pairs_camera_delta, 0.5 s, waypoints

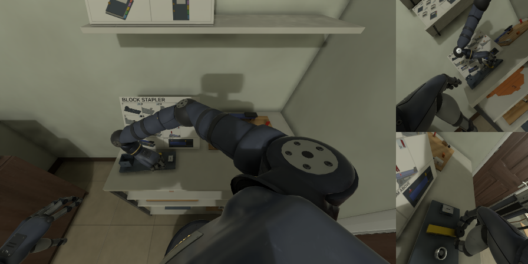R -210 166 677, 0 65 76, 96 22 -19, 29, tips 15 25 124, 24 69 125, 6 69 125, -10 40 66, -21 39 60. L -414 286 427, 7 27 96, -15 95 -26, 96, tips 15 12 123, 21 -106 124, 4 -106 125, -13 -107 122, -28 -104 102. Base. Head -41 49. Camera 1468, 0 -65 -76

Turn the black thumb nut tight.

R: position x=+0 y=+0 z=+0 rotation rx=+0.0 ry=+1.2 rz=+1.4 grip=-9 thumb thumb_x=+0 thumb_y=+3 thumb_z=+0 index index_x=+0 index_y=-2 index_z=+0 middle middle_x=+0 middle_y=-2 middle_z=+0 ring ring_x=+0 ring_y=+0 ring_z=+1 little little_x=+1 little_y=+0 little_z=-1 | L: position x=+0 y=+0 z=+0 | base forward=+0 left=+0 turn_left=+0.0
